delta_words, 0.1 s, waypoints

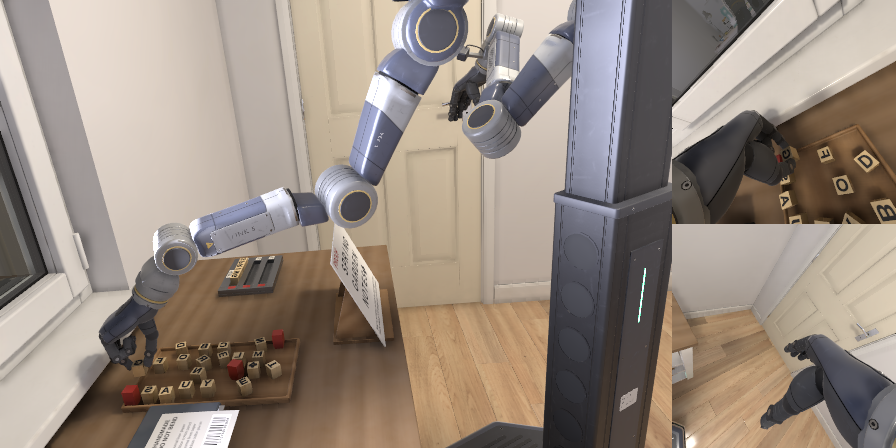R 328 216 1304, 0 100 0, -46 0 89, 96, tips 15 -12 123, 21 106 124, 4 106 125, -13 107 122, -28 104 102. L -404 487 723, 1 100 0, 99 -1 13, 7, tips 15 -31 124, 15 -61 125, 7 -44 68, -10 -40 60, -21 -40 54. Base. Camera 550, -4 34 94, 99 10 0

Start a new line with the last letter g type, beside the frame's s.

R right 0 tipaway 0 L right 3 up 4 ccw 10 close 7t501490497i502510497m500500498r500500498l500500499 B500500500
